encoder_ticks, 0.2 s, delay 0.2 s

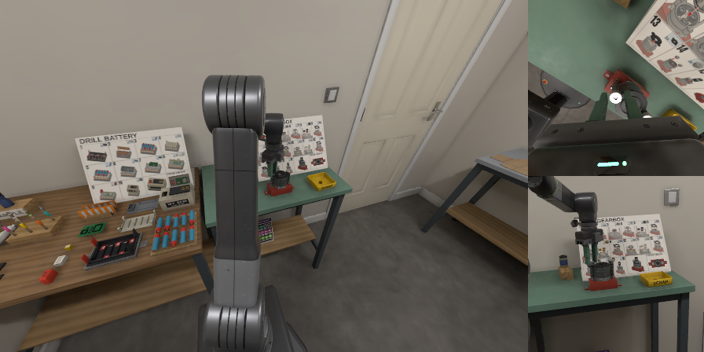R joints 18 33 73 0 74 -63, 537 -226 967, 0 0 -100, 70 -71 0, 30. Torso joints 370. Base. Camera -84 -23 1427, 78 -21 -59, -26 -97 0
2257,2419,2883,2051,2889,1332,30,370,0,0,2048

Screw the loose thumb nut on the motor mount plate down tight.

2255,2420,2882,2048,2890,857,0,370,0,0,2048
